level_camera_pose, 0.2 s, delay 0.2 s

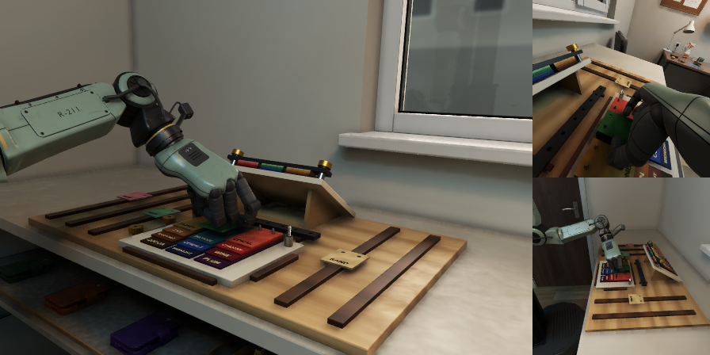R -61 228 726, 21 94 28, 81 0 -59, 29, tips 22 23 130, 22 89 131, 8 54 77, -14 50 70. Camera 277, 0 20 98, 100 -3 0
R485557432521594528581500441029t500500500i500500500m500500500r500500500

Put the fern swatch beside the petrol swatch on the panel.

R485559432521594528581500441014t499503499i500496499
